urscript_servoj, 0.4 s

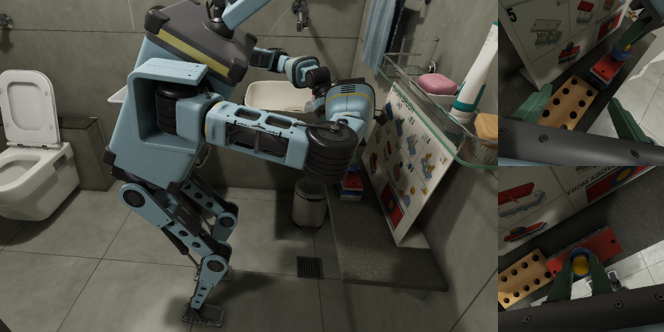R joints 113 23 -85 101 73 -94 92, 524 -69 113, 21 -5 -98, -26 -96 -1, 25. L joints 91 54 -71 122 67 -46 9, 510 104 120, 40 -65 -65, -85 -53 0, 84. Torso joints 380. Base. Camera 282 -855 603, -8 82 -57, 100 10 1
servoj([1.9724, 0.3946, -1.4871, 1.7590, 1.2703, -1.6327, 1.6136]) # right
rq_move(197) # right
servoj([1.5966, 0.9370, -1.2473, 2.1223, 1.1761, -0.7944, 0.1635]) # left
rq_move(59) # left
set_torso([0.380])
set_base([0.000, 0.000, 0.0000])

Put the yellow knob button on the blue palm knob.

servoj([1.9717, 0.3919, -1.4894, 1.7539, 1.2753, -1.6391, 1.6103]) # right
rq_move(162) # right
set_base([0.000, 0.000, -0.0001])
